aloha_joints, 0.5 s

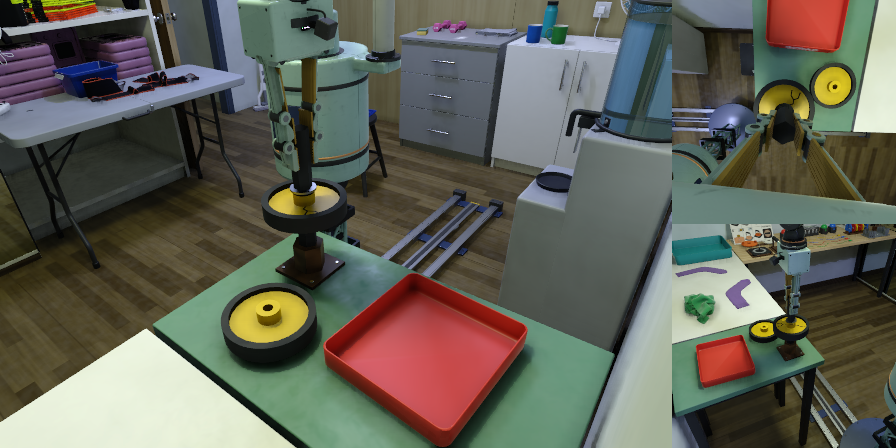R joints -40 30 132 0 18 137, 457 354 251, 0 0 -100, 99 -12 0, 31. Torso joints 256. Camera 979 869 553, -65 -55 -53, -62 78 -5
[-0.694, 0.530, 2.297, -0.002, 0.318, 2.385, 0.17, 0.256]

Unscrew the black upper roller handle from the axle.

[-0.696, 0.530, 2.297, -0.004, 0.319, 2.257, 0.00, 0.256]
